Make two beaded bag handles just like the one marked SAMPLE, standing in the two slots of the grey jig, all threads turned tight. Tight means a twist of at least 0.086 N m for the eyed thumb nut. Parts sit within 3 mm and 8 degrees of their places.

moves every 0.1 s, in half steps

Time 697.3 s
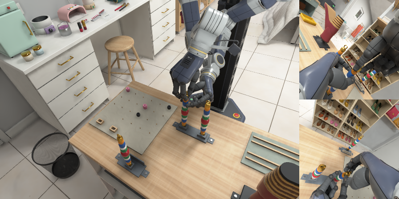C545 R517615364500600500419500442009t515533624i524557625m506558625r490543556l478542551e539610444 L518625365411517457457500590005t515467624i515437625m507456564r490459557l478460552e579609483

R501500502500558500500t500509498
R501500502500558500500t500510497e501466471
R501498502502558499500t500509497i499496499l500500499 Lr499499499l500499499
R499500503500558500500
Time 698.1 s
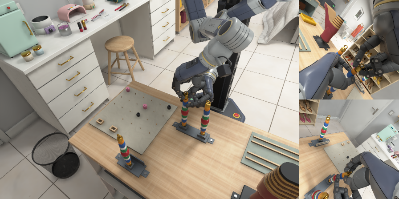C545 R517615364500600500402500520009t515533624i524556625m506558625r490543556l478542551e541592433 L518625365411517457457500590006t515467624i515438625m507455563r490458556l478458551e579609483

R502498504500518500500t500502500i500499500m500499500
Rt500499500i500501500m500501500
Rt500498500i500502500m500502500
Rt500497500i500504500m500504500
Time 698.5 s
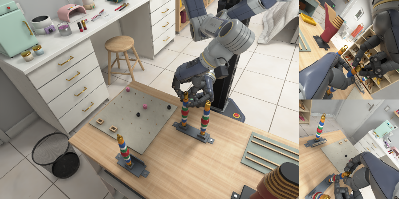C545 R517615364499600500403499525013t515531624i524558625m506560625r490543556l478542551e541589431 L518625365411517457456500590006t515467624i515438625m507455563r490458556l478458551e579609483

Rt500496500i500504500m500505500
Ri500504500
Rt500499500i500505500r500498502l501499502
Rm500502500r500499503l501499503
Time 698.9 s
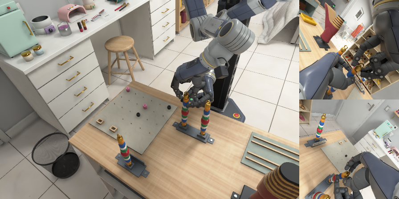C545 R517615364500600500403500525021t515528624i524564625m506564625r490542557l478541552e541590432 L518625365411517457456500590006t515467624i515437625m507455563r490458556l478458551e579609483

Rr500498507l501498506
Ri499501500l500500504
Rr500500504l500499502
Rr500500502l500500502
Rr500500502
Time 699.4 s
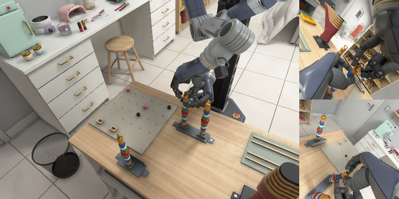C545 R517615364500600500403500525023t515528624i523565625m506566625r490541564l478539557e541590432 L518625365411517457456500590006t515467624i515437625m507455563r490458556l478458551e579609483

hold
R501500502500496500500r500499501l500500502
R501500502500478500500r500499501
R501500502500456500500l501500501
